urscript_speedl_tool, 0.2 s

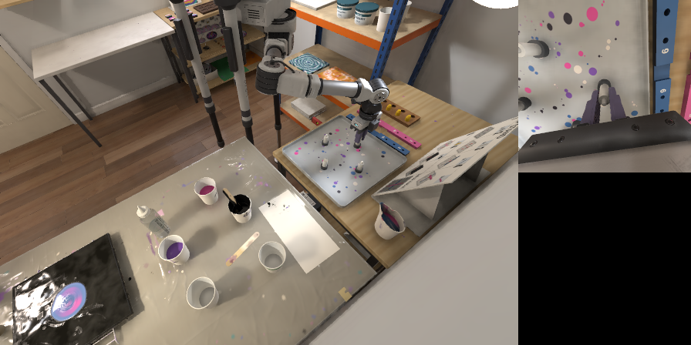R 351 722 699, 0 100 0, 83 0 56, 17. Base. Camera 774, -7 79 61, 100 9 0

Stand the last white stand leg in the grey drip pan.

speedl(in_tool([0.001, -0.001, 0.026, 0.00, 0.00, 0.00]), a=5)
rq_move(255)
set_base([0.000, 0.000, 0.00])
